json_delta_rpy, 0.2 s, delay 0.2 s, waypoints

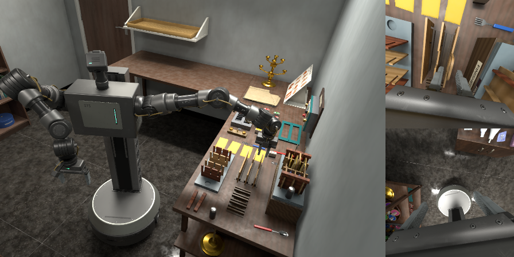R 455 -36 161, 0 0 -100, 0 -100 0, 110. L 179 896 172, 0 0 -100, 37 93 1, 30. Base. Camera 1221 489 1063, -81 0 -58, -4 100 6

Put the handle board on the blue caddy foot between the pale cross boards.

{"right": {"position": {"x": 0.1, "y": 0.3, "z": 0.7}}, "left": {"position": {"x": 3.6, "y": 1.3, "z": -50.7}}}
